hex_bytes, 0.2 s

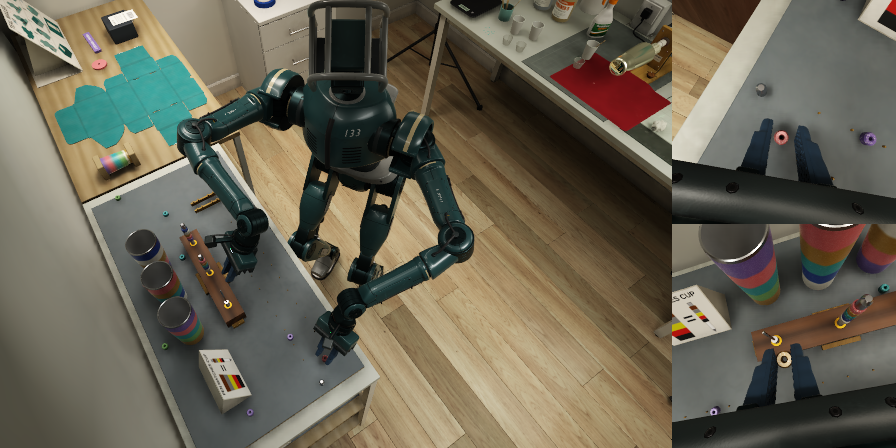R -300 1103 541, -44 87 -24, -50 -1 87, 16. L -39 1228 355, -34 86 -37, -75 0 67, 26. Base. Camera 1287, -1 84 54, 100 1 0

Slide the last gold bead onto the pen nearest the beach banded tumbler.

88975087E83C80079CFFF800800800800800800C48800800800
